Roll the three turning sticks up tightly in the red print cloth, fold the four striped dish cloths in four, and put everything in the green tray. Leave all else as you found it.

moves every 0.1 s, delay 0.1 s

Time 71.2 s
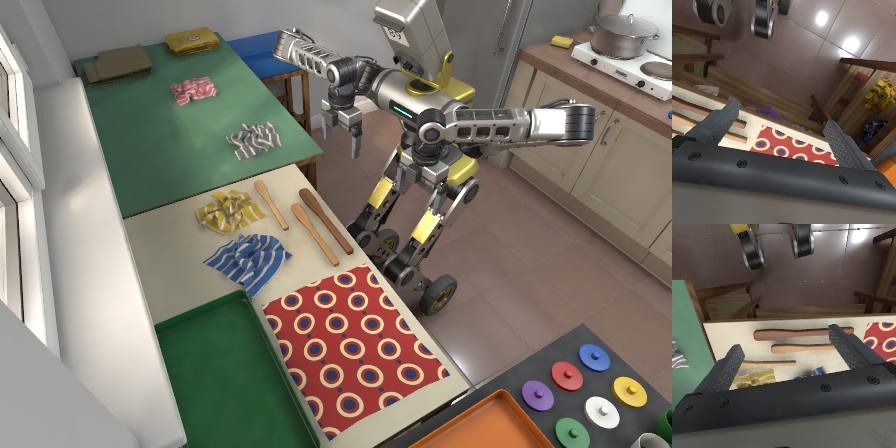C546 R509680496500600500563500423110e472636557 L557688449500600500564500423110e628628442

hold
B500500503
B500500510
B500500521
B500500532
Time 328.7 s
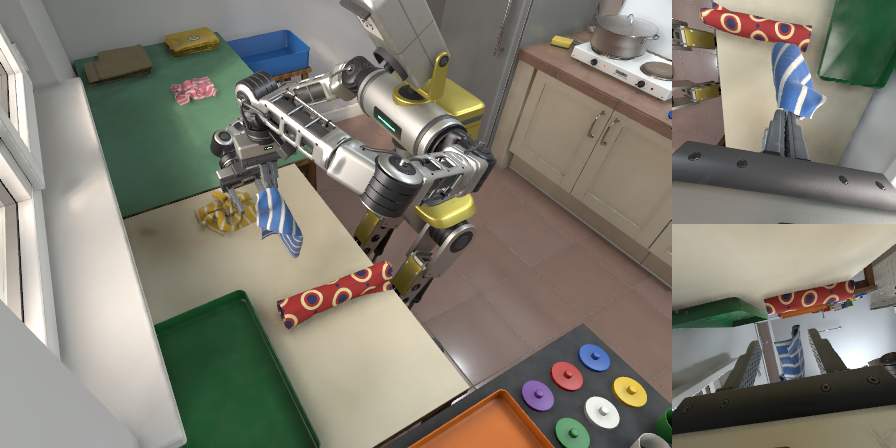C546 R452701456547538420586500551061e465679560 L470653422500600500408500460003e526617381

hold
hold
hold
hold
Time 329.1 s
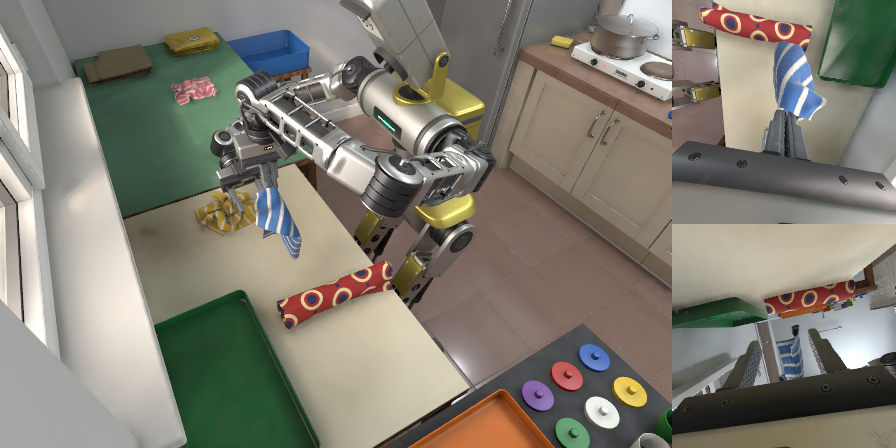C546 R451701456547538420586500551061e465679560 L470653422500600500408500460003e526617381

hold
R501499499500500500497 L500500500500506500500
R502499498 L500500500500512500500
R503497496500500500497 L500500500500515500500
R504496494500500500494 L500500500500515500500e501496501
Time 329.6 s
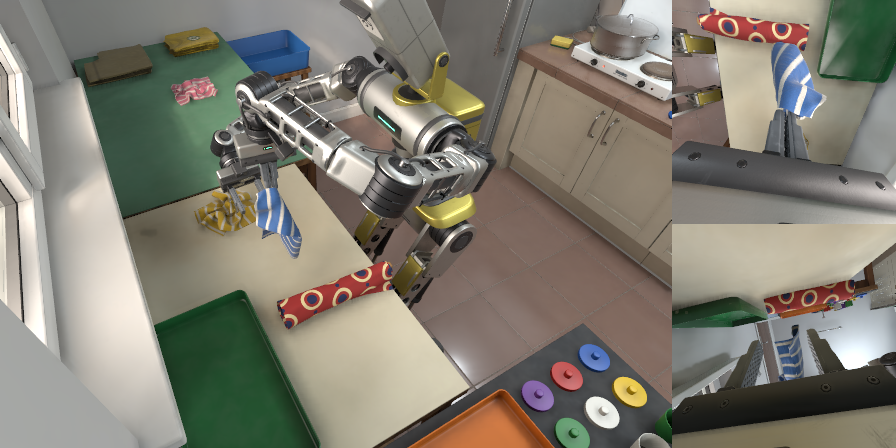C546 R452700456547538420586500551055e465679560 L470653422500600500405500470003e526618381

R505495492 L500500500500515500500
R506494491 L500500500500514500500
R507493490 L500501500500514500500
R507492489500500500496 L500500500500515500500
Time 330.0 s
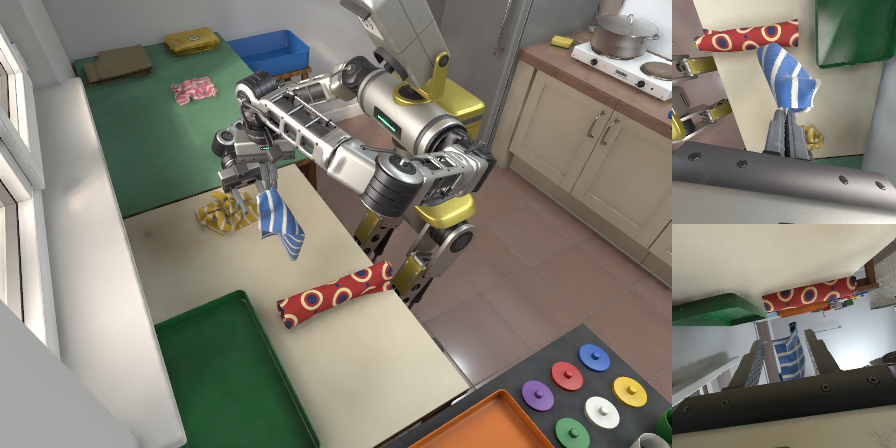C546 R454698452547538420586500551052e464679558 L470653422500600500400500491003e526617381

R507492489 L500500500500515500500e500499500
R507492490500500500497 L500500500500514500500e502495501
R507493490 L500500500500514500500
R506493491 L500499500500515500500
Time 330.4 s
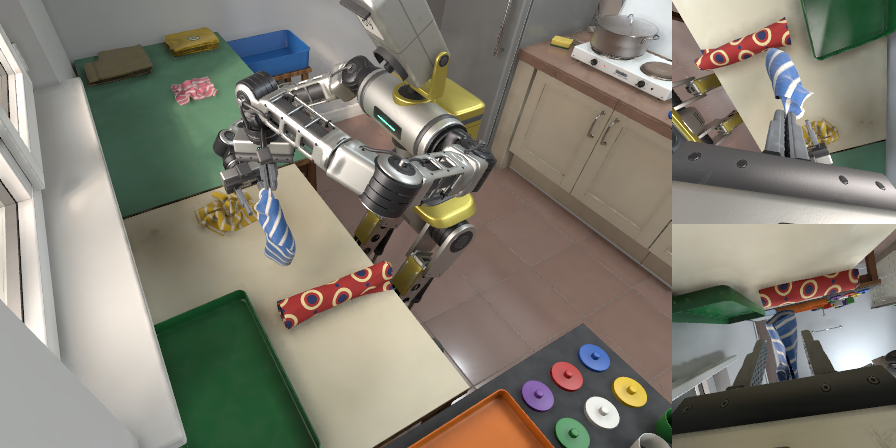C546 R457695448547538420586500551045e463679556 L470653422500600499401500513003e526617381

R506494492 L500500500500515500500
R505496493500500500495 L500500500500515500500
R503497495 L500500500500514500500e500500500
R501497497 L500500500501513500500e502496500
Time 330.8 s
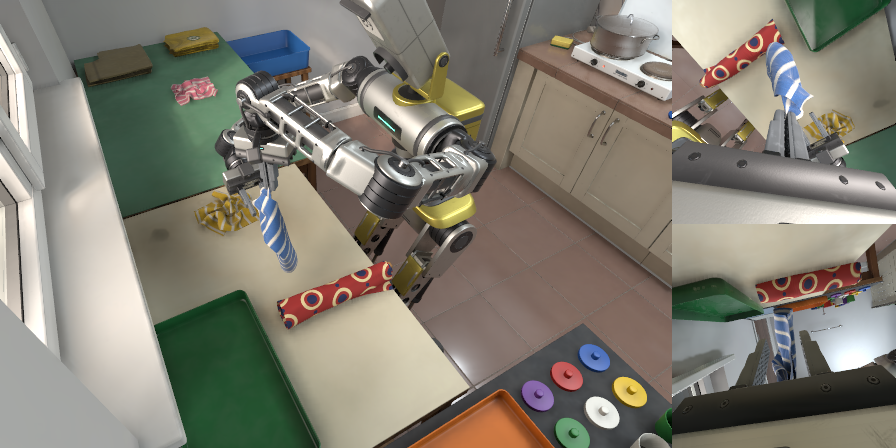C546 R460693444547538420586500551040e462679554 L470653422500600499406500535003e526618381

L500500501500508500500
L500500500500503500500
hold
hold
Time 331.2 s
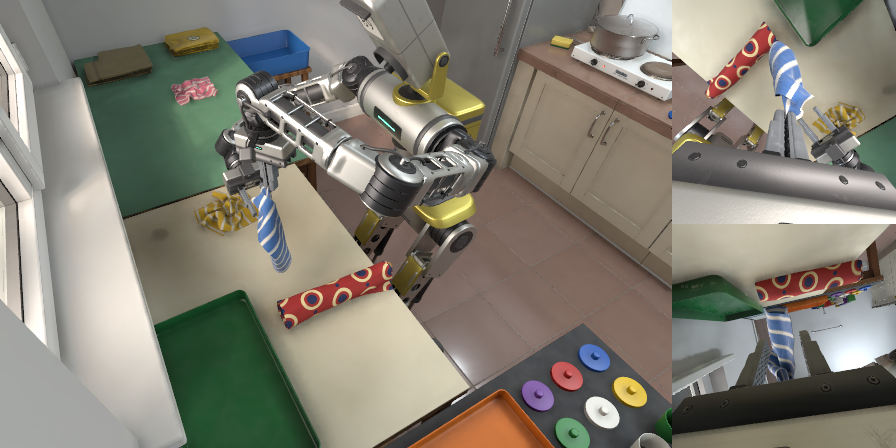C546 R460692444547538420586500551040e462679554 L470653423500600500410500544003e526617381

hold
hold
hold
hold
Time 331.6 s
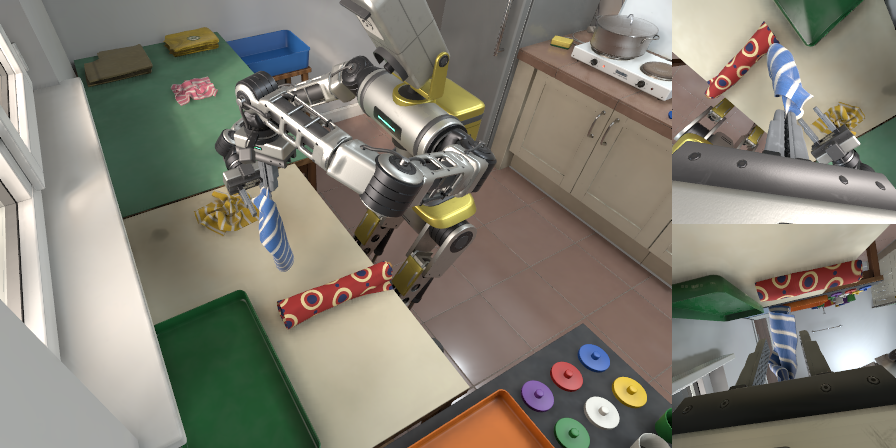C546 R460692444547538420586500551040e462679554 L470653422500600500410500544003e526617381

hold
R501500500
hold
hold
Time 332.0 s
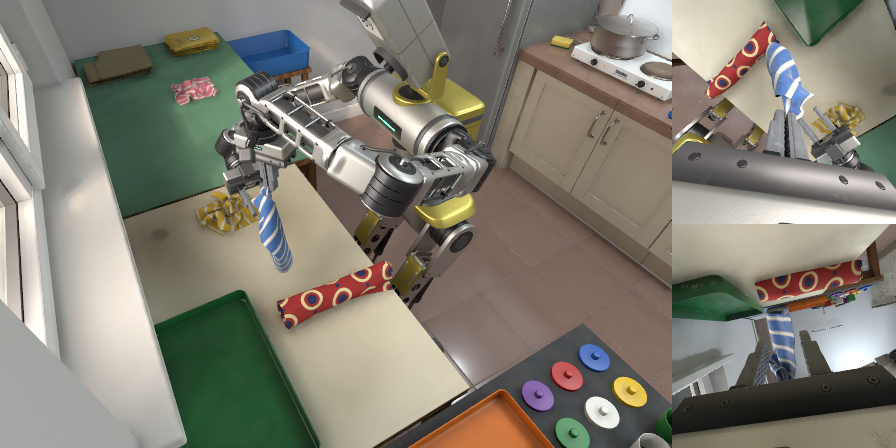C546 R460692444547538420586500551040e462679554 L470653422500600500410500544003e526617381

hold
hold
hold
hold
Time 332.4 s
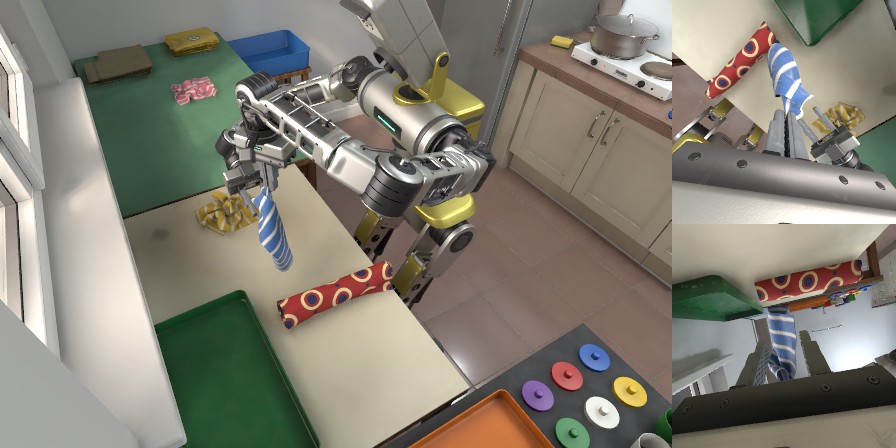C546 R460692444547538420586500551040e462679554 L470653422500600500410500544003e526617381

hold
hold
hold
hold
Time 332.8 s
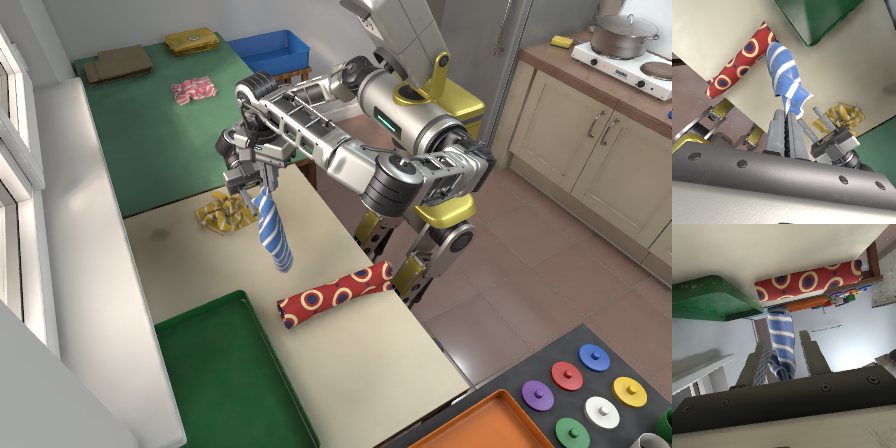C546 R460692444547538420586500551040e462679554 L470653422500600500410500544003e526617381

hold
hold
hold
hold
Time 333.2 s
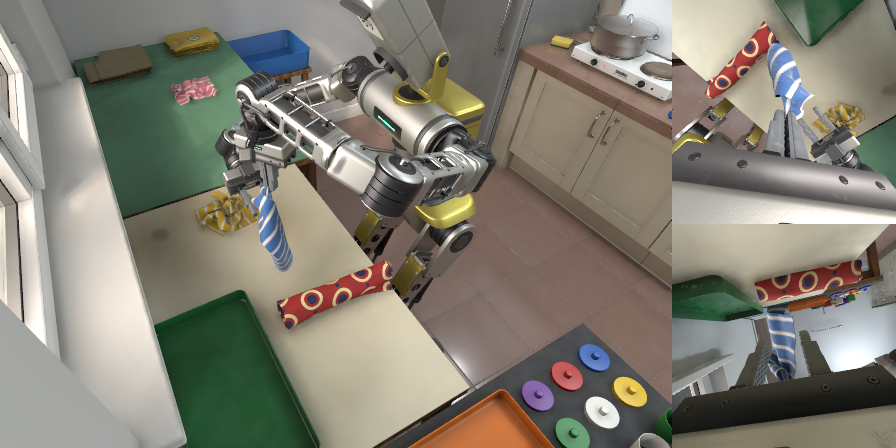C546 R460692444547538420586500551040e462679554 L470653422500600500410500544003e526617381

hold
hold
hold
L499485499499497505500
L497470499499493510500
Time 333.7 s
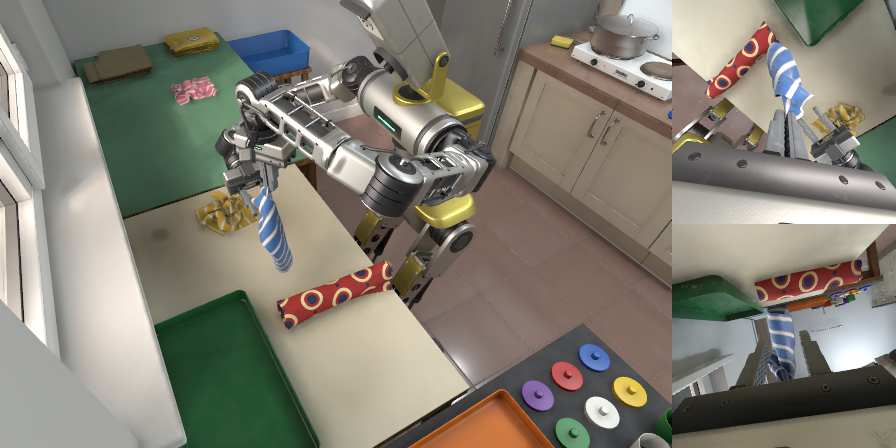C546 R460692444547538420586500551040e462679554 L470651422498600499410498543003e527616381

R500500500 L497461499499491512500e512480502
L496463498499491511500e512480503
L497471498500492509500
L499489499500494506500
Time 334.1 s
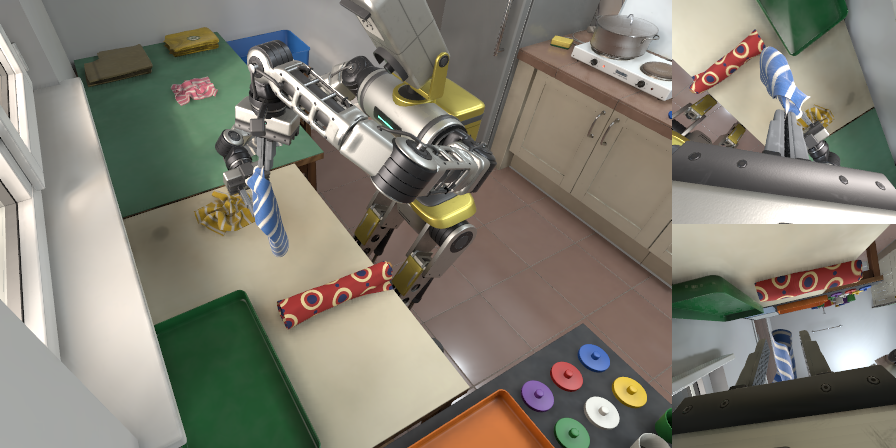C546 R460692444547538420586500551040e462679554 L468636422482598497406484531003e531608382

L500540500500497503500
L500575500e500532479
L500523499e501508494
L500453500e501478513
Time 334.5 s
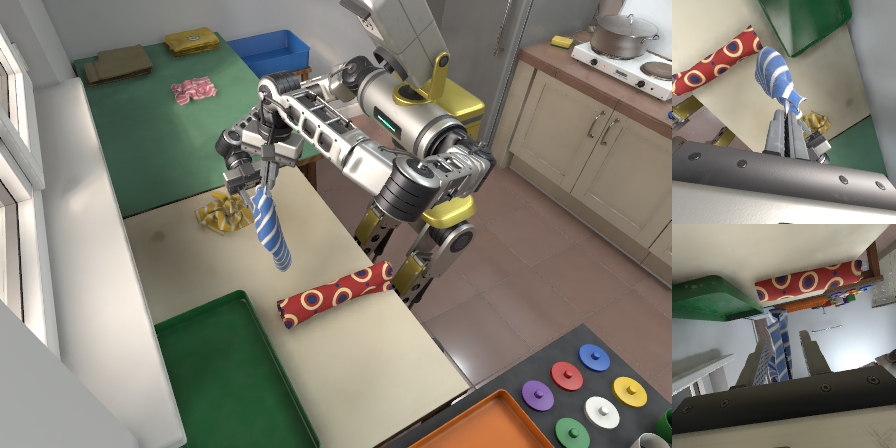C546 R460692443547538420586500551040e462679554 L468651421480598497406482528003e532615377

L501477503e500490506
L501540501e499517490
L500529497
L501479500
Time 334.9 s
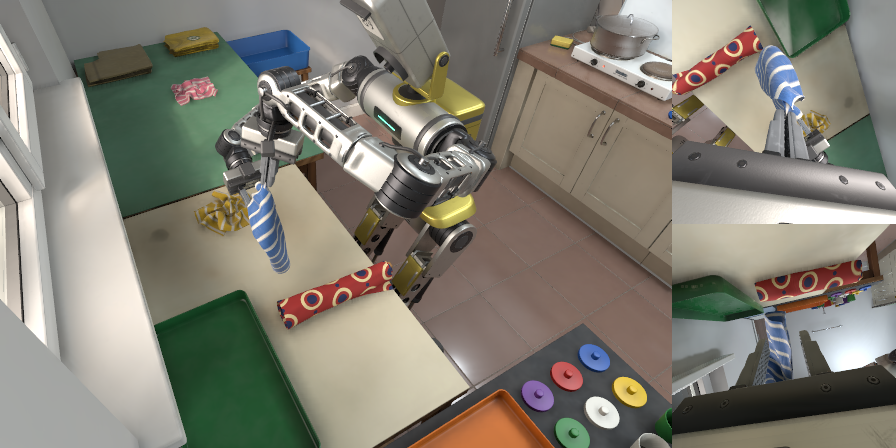C546 R460692443547538420586500551040e462679554 L468651421480598497406482528003e532615377

L501468503
L500487501
hold
hold
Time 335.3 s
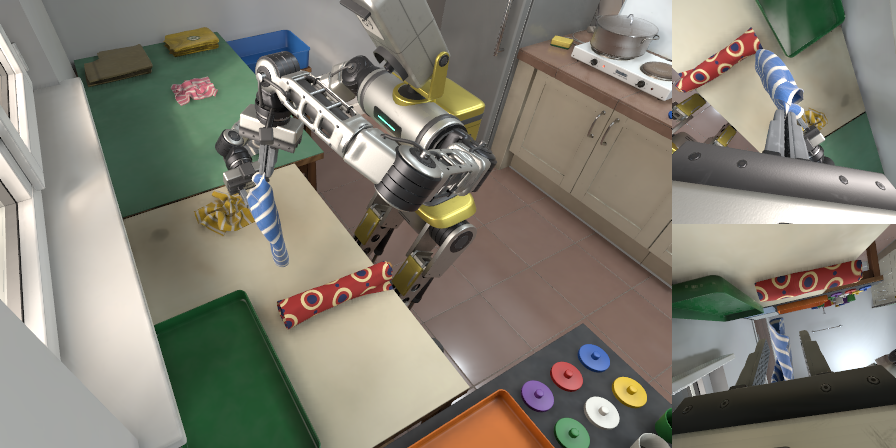C546 R460692444547538420586500551040e462679554 L468643422480598497406482528003e532611379

hold
hold
hold
hold
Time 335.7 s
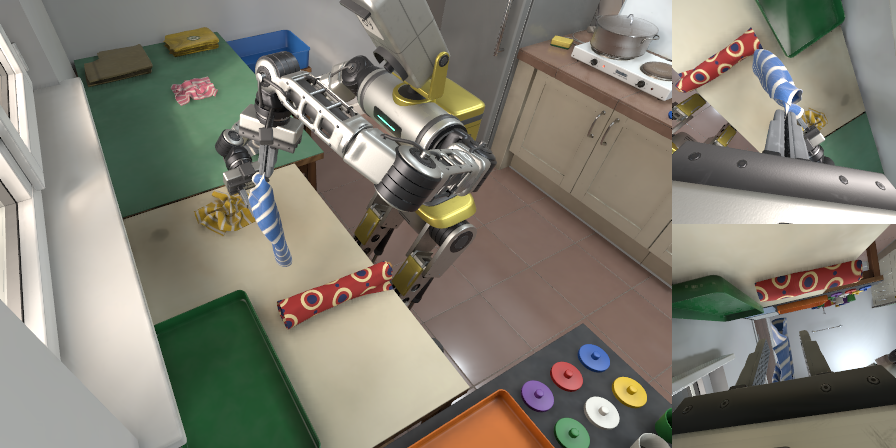C546 R460692444547538420586500551040e462679554 L468643422480598497406481528003e532611379

hold
hold
hold
hold
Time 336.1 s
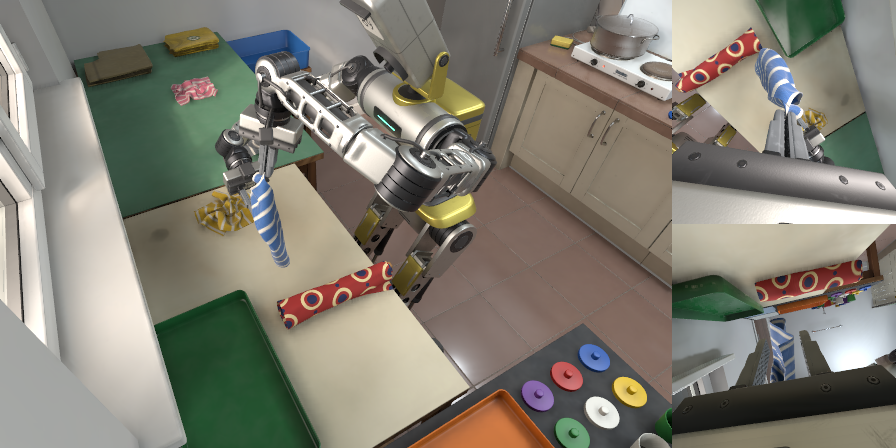C546 R460692444547538420586500551040e462679554 L468643422480598497406481528003e532611379

hold
hold
hold
hold
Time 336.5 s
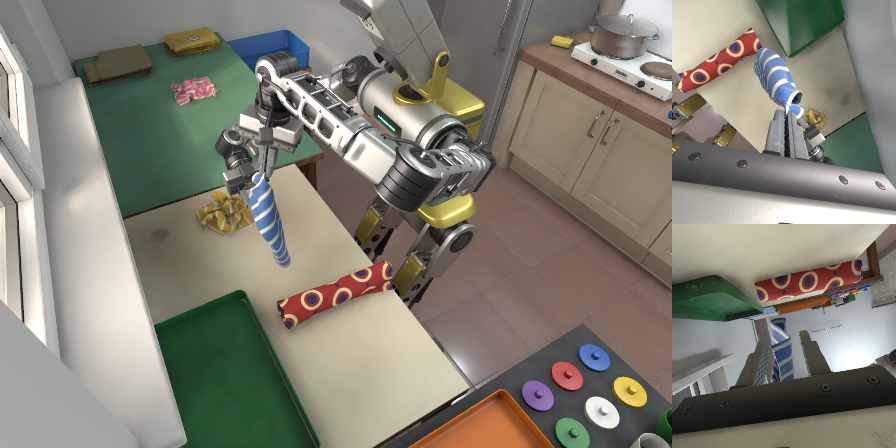C546 R460692444547538420586500551040e462679554 L468643422480598497406481528003e532611379

hold
hold
hold
hold
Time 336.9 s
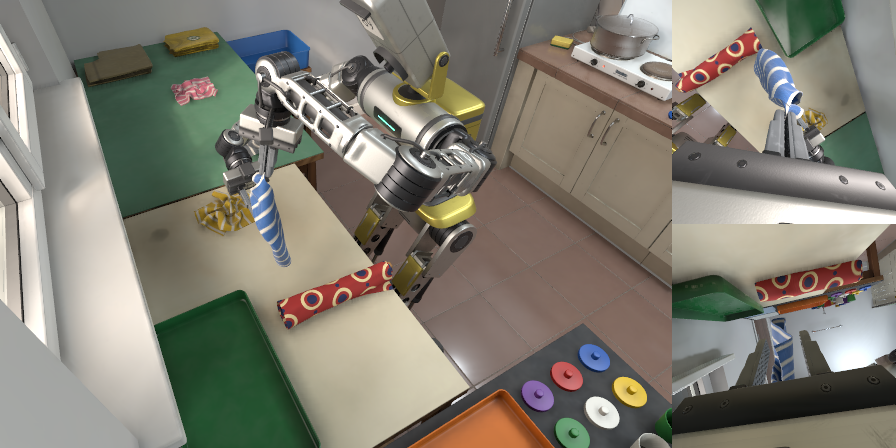C546 R460692444547538420586500551040e462679554 L468643422480598497406481528003e532611379

hold
hold
hold
hold
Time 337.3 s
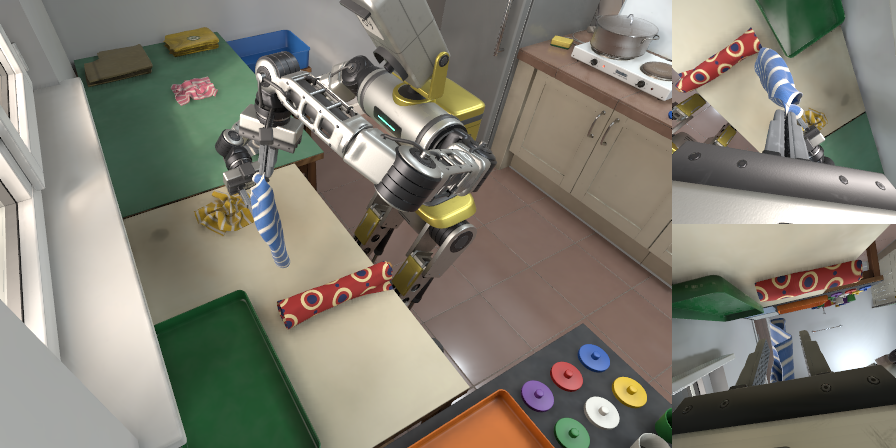C546 R460692444547538420586500551040e462679554 L468643422480598497406481528003e532611379

hold
hold
hold
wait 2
L500500500500506500500
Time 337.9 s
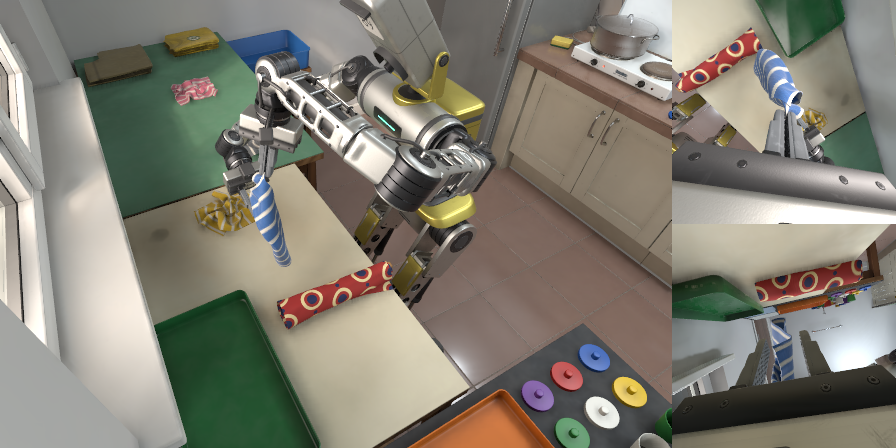C546 R460692444547538420586500551040e462679554 L468643422480598497406481528003e532611379

L500500500500511500500
L500500499500514500500
L500500500500514500500
L500500500500514500500
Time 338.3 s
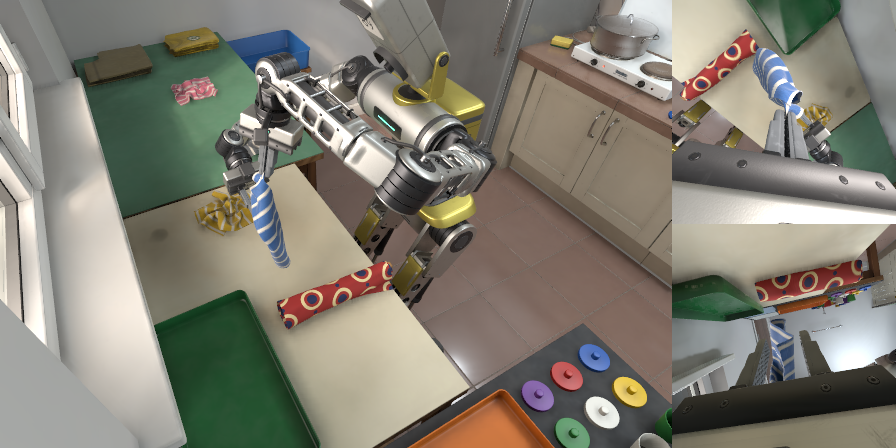C546 R460692444547538420586500551040e462679554 L468643422480598500412482543003e532613378

L500500500500514500500
L500500500500514500500e502502498
L500500500500514500500
L500500500500513500500
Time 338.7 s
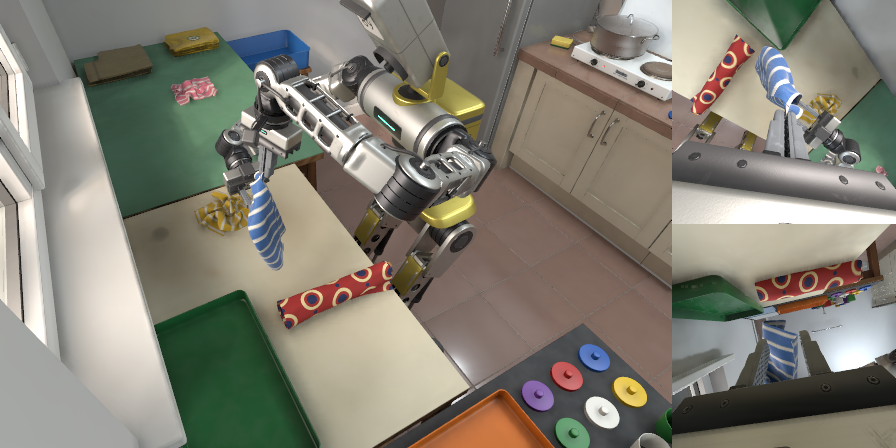C546 R460692444547538420586500551040e462679554 L468643422480598504422482560003e532615377

L500500500500513500500
L500500500500514500500
L500500500500514500500
L500500500500514500500
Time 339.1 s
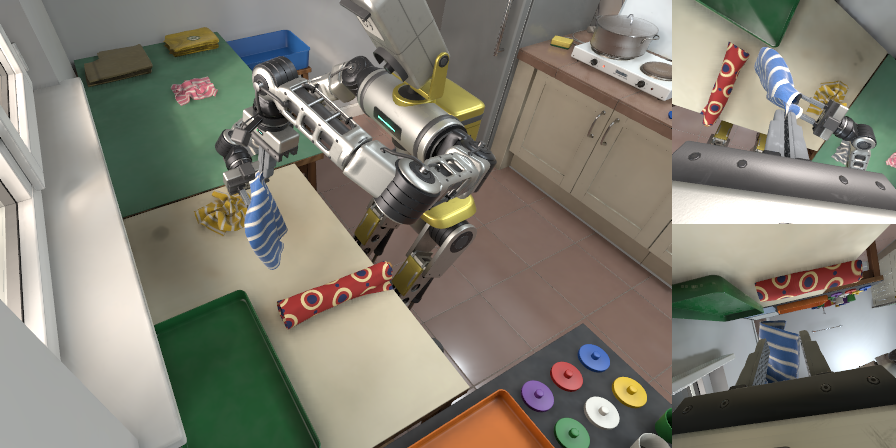C546 R460692444547538420586500551040e462679554 L468643422481598508436482575003e532617376

L500500500500514500500
L500500500500514500500
L500500500500514500500e499501500
L500500500500513500500
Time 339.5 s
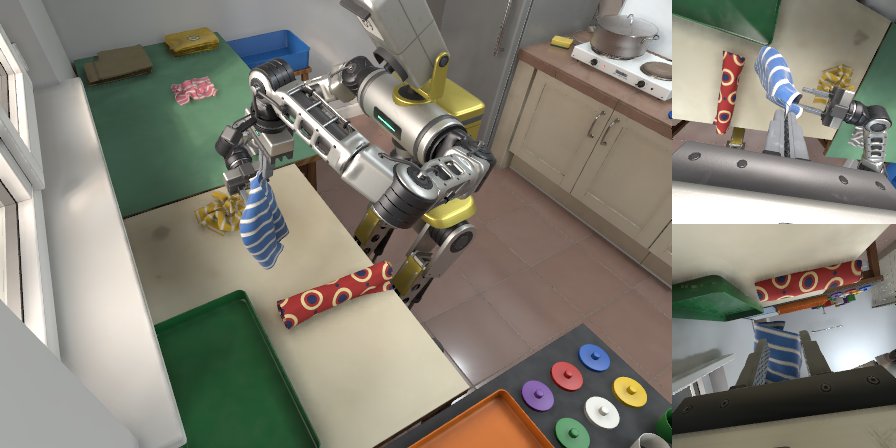C546 R460692444547538420586500551040e462679554 L468643422483598512453482586003e531618376

L500500500500513500500
L500501500501514500500
L500500500501514500500
L500499500500514500500
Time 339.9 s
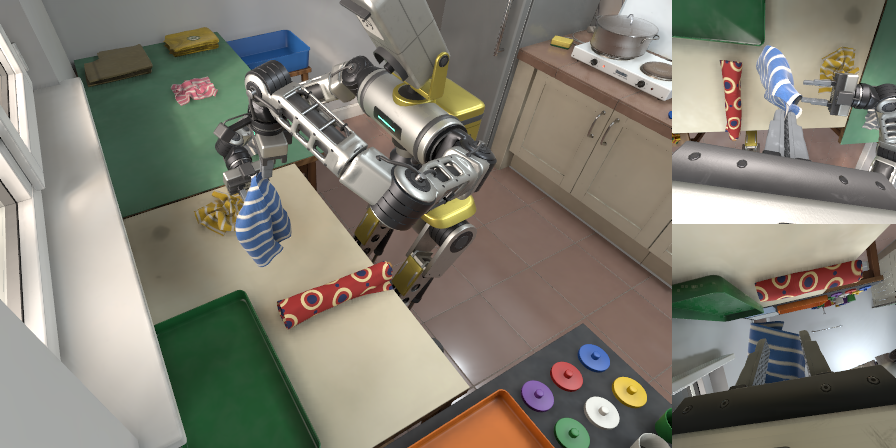C546 R460692444547538420586500551040e462679554 L468643422486598516472481594003e530620376

L500500501499513500500
L500501501500508500500
L500500500
hold
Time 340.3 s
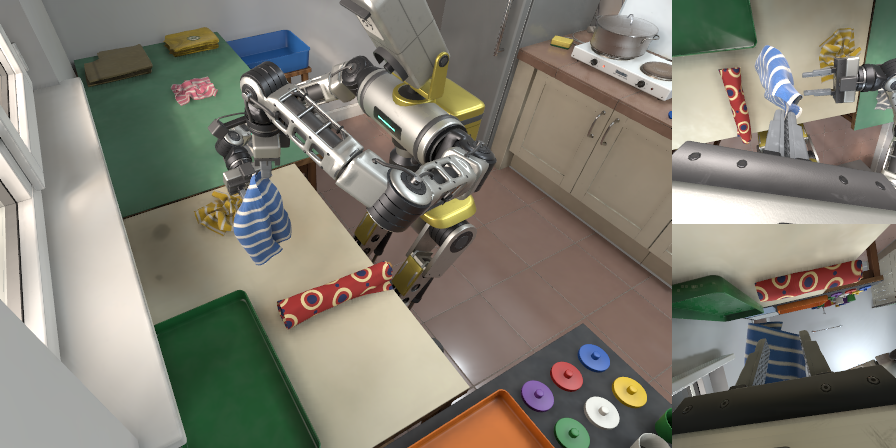C546 R460692444547538420586500551040e462679554 L468643422489598517486481597003e529621377

hold
hold
hold
hold
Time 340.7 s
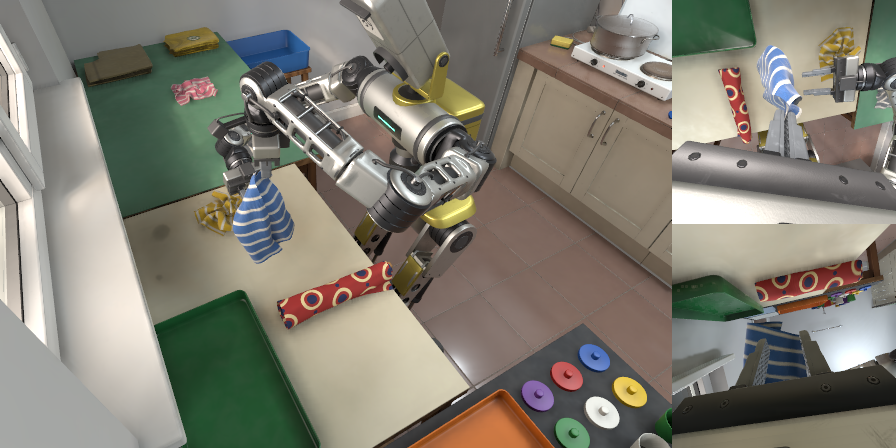C546 R460692444547538420586500551040e462679554 L468643422489598517486481597003e529621376

hold
hold
hold
hold
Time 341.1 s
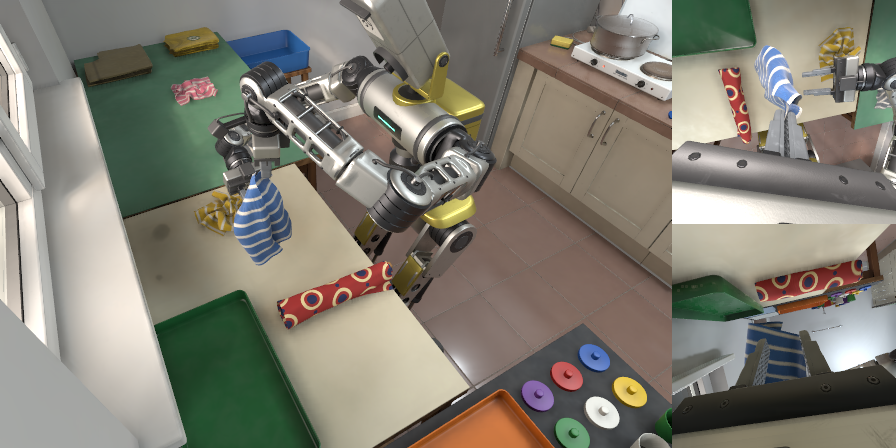C546 R460692444547538420586500551040e462679554 L468643422489598517486481597003e529620376

hold
hold
hold
hold
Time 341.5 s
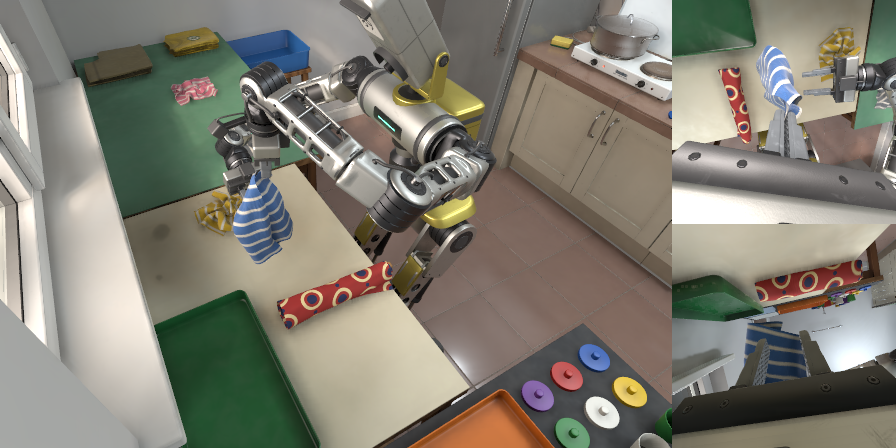C546 R460692444547538420586500551040e462679554 L468643422489598517486481597003e529620376

hold
hold
hold
hold
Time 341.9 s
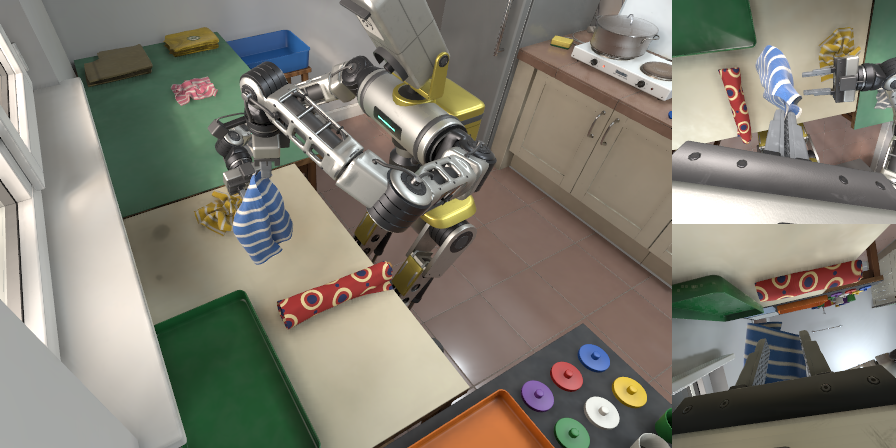C546 R460692444547538420586500551040e462679554 L468643422489598517486481597003e529620376

hold
hold
R504498499499502500500
R509496497499505499500
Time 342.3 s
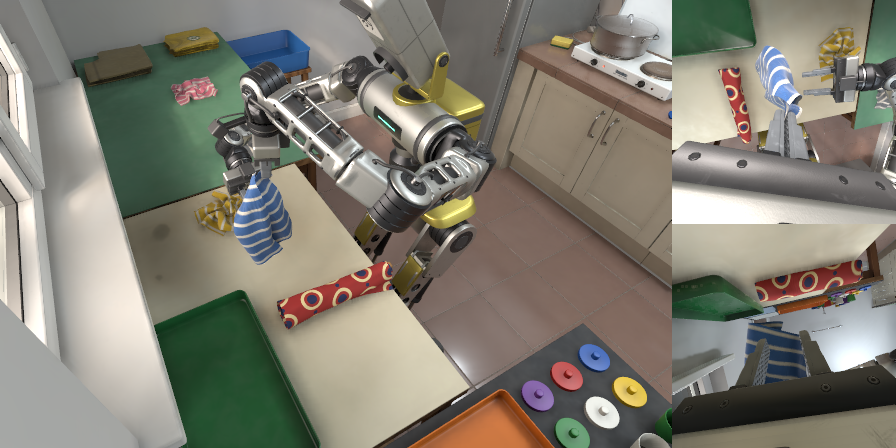C546 R460692444546537420587500550040e462679554 L468643422489598517486481597003e529620376

R516493496499506499500e501495509
R521491495499506499500
R523490494499506500500
R522490494499506500500
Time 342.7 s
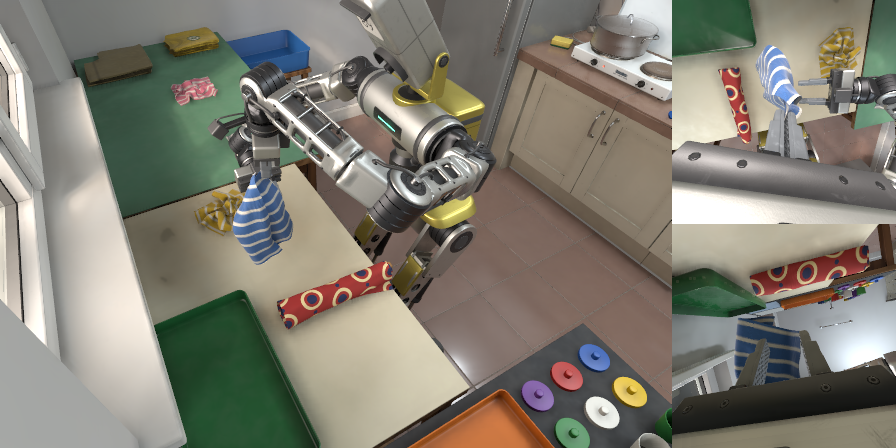C546 R468688441539536415591500542040e463677558 L468643422489598517486481597003e529621377

R518492495499506499500
R513494497499505499500
R507497499
hold
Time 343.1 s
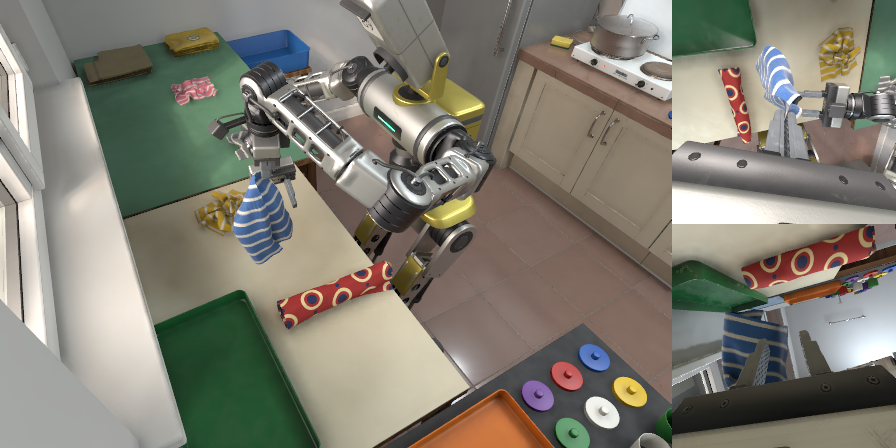C546 R474686440533535412593500536040e463676559 L468643422489598517486481597003e529621377

hold
R503502492
R507504485500500500497
R508506481
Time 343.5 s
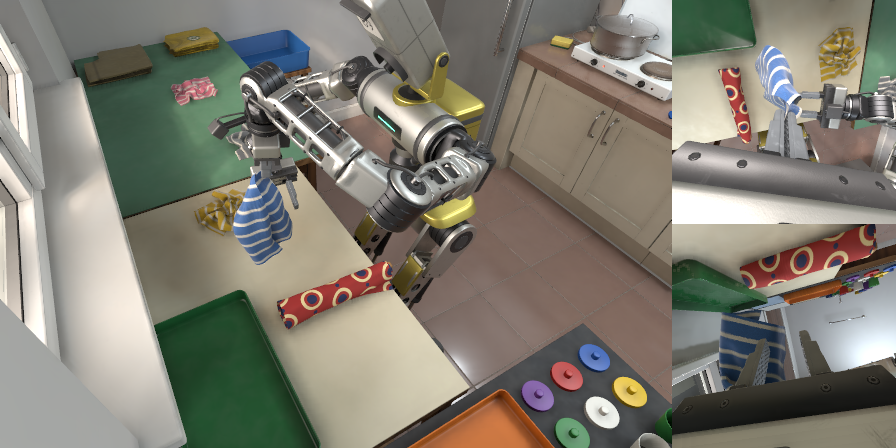C546 R476686437534534412593500536037e462677556 L468643422489598517486481597003e529621377

R507506482500500500493
R506505486
R504504491
R501502495
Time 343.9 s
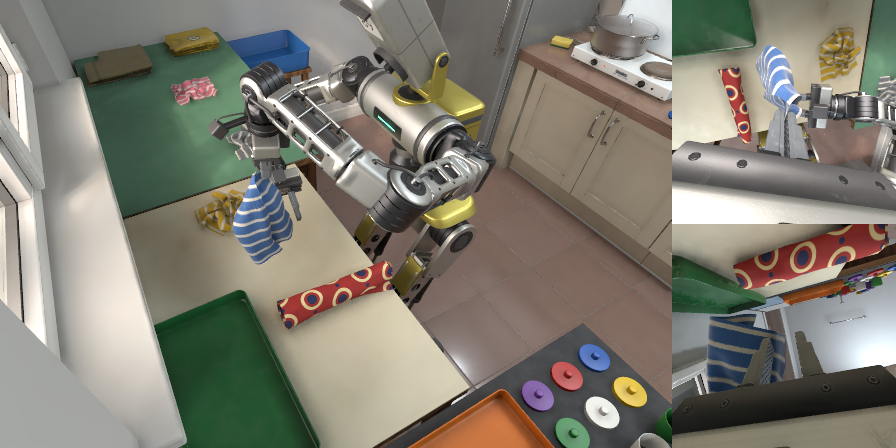C546 R478689431534534412593500536030e460679550 L468643422489598517486481597003e529621377

hold
R500500500
R500500501500501500483
hold
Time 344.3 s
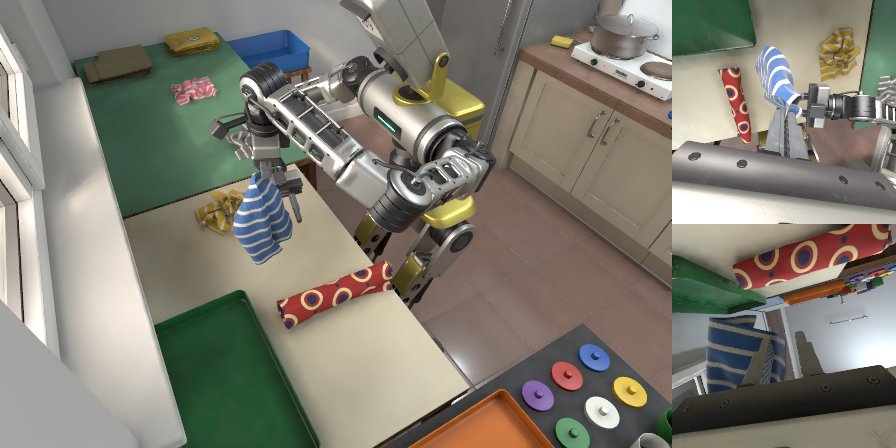C546 R478689430533534412594500535018e460679550 L468643422489598517486481597003e529621377

R500500500500500500500
hold
hold
hold
R501500500500500500487
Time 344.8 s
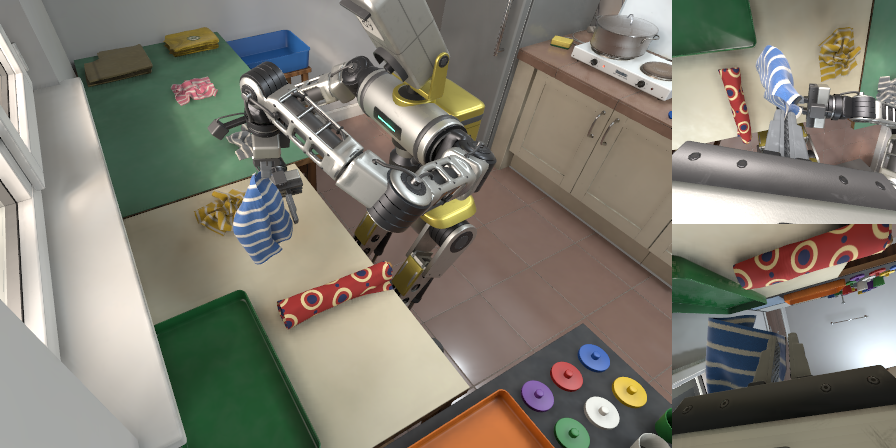C546 R478689430533534412594500535013e460679550 L468643422489598517486481597003e529621377

R501500499
hold
hold
hold
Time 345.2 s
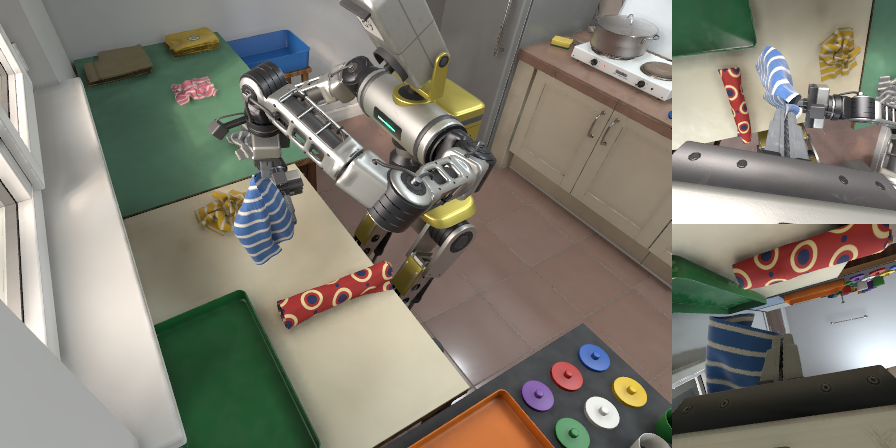C546 R478689430533534412594500535002e460679550 L468643422489598517486481597003e529621377

hold
hold
hold
hold
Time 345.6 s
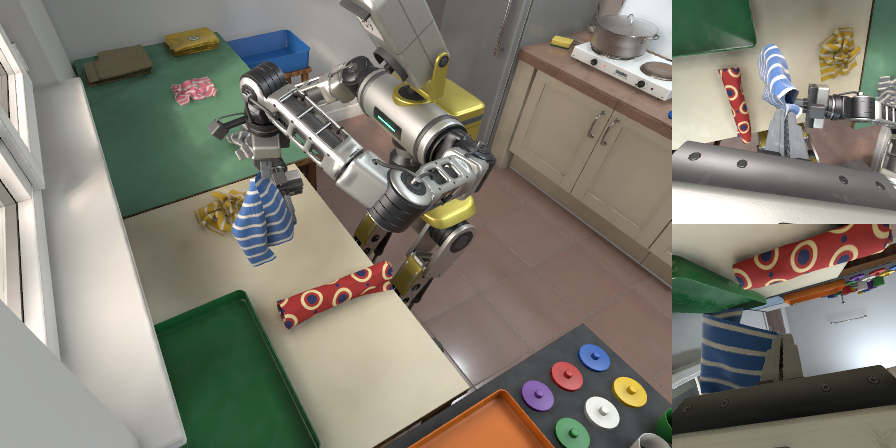C546 R478689430533534412594500535002e460679550 L468643422489598517486481597003e529621377

hold
hold
hold
hold
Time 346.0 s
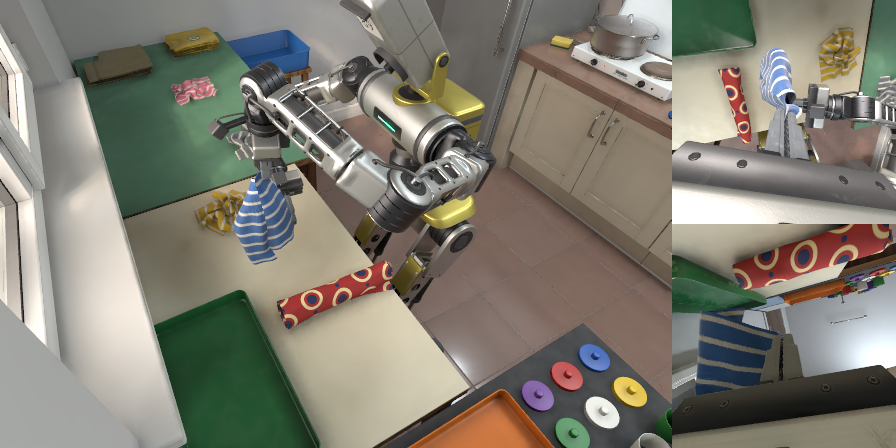C546 R478689430533534412594500535002e460679550 L468643422489598517486481597003e529621377

hold
hold
hold
hold
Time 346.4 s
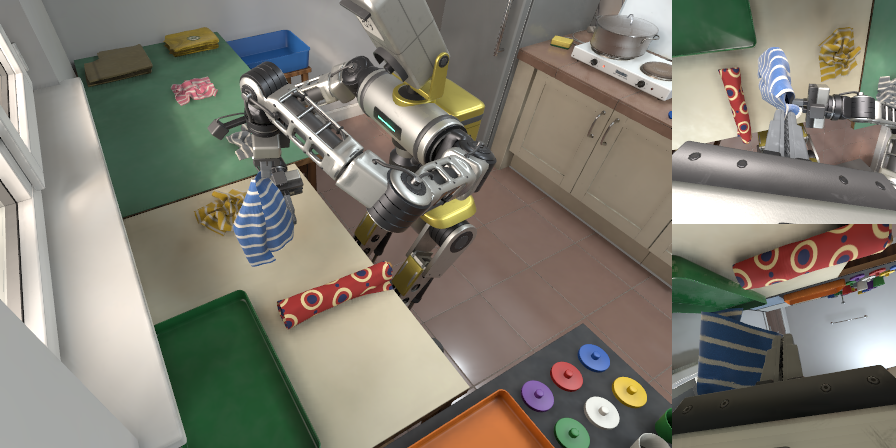C546 R478689430533534412594500535002e460679550 L468643422489598517486481597003e529621377

hold
hold
hold
hold
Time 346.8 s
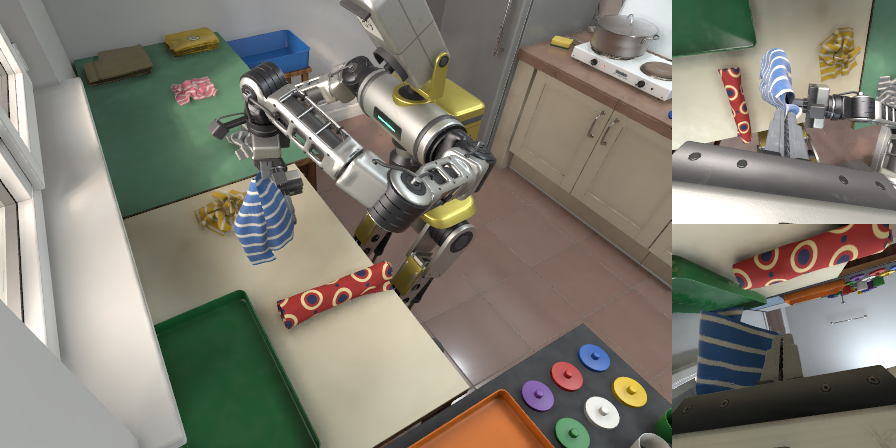C546 R478689430533534412594500535002e460679550 L468643422489598517486481597003e529621377

hold
hold
hold
hold
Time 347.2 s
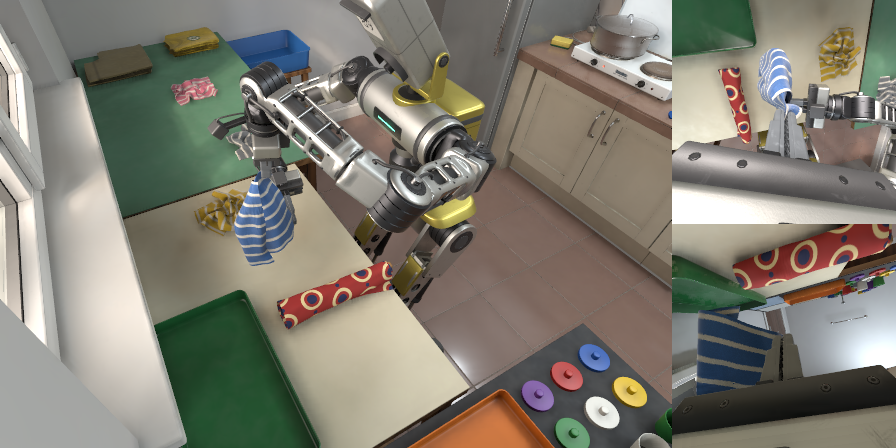C546 R478689430533534412594500535002e460679550 L468643422489598517486481597003e529621377

hold
hold
hold
hold
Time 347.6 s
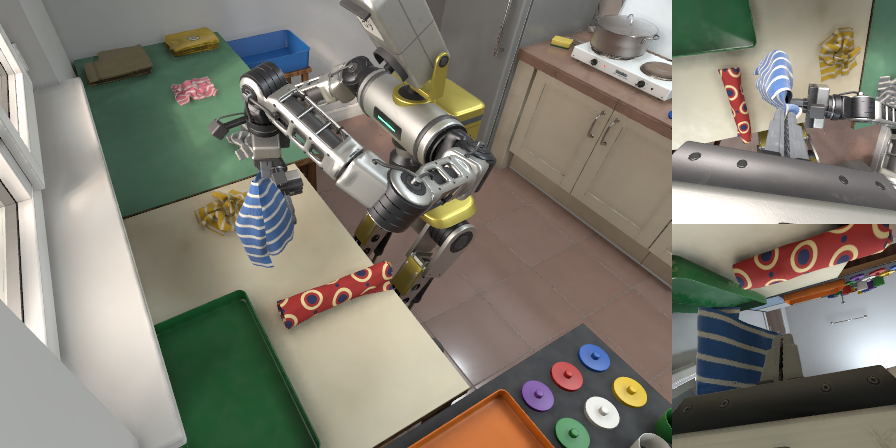C546 R478689430533534412594500535002e460679550 L468643422489598517486481597003e529621377

hold
hold
hold
hold
